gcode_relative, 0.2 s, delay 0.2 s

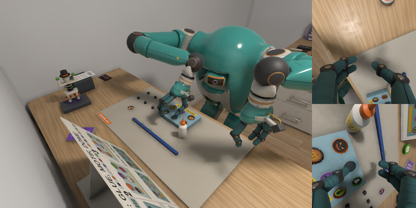R 454 4 58, 46 -13 -88, 85 -22 47, 65, tips 0 -41 141, 12 40 142, -12 40 142. L 428 319 117, 0 0 -100, 89 -45 0, 34, tips 0 26 146, 12 -25 147, -12 -25 147. Base. Camera 880 443 557, -51 -63 -59, -75 66 -5

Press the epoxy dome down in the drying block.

T1 G91 G1 X-0.1 Y-1.0 Z1.7 A0.5 B-0.5 C-1.5 S64.8
T2 G91 G1 X0.0 Y0.0 Z0.0 A0.0 B0.0 C0.0 S34.5
